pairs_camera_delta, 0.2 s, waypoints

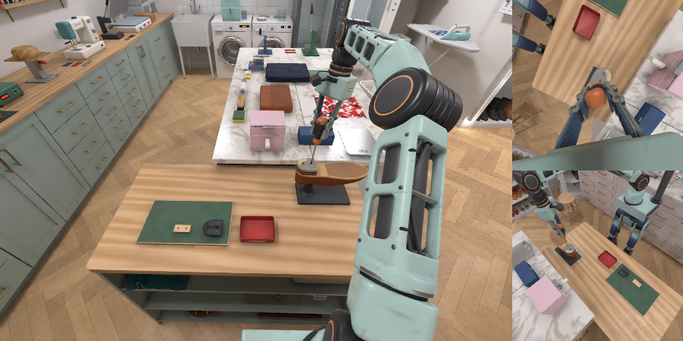R 214 -135 755, -12 78 62, -66 -53 53, 31. Base. Camera 766, 0 -72 -69

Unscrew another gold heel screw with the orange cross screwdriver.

position x=+1 y=-7 z=-7 rotation rx=-0.2 ry=+7.4 rz=+7.9 grip=-31 | base forward=+0 left=+0 turn_left=+0.0
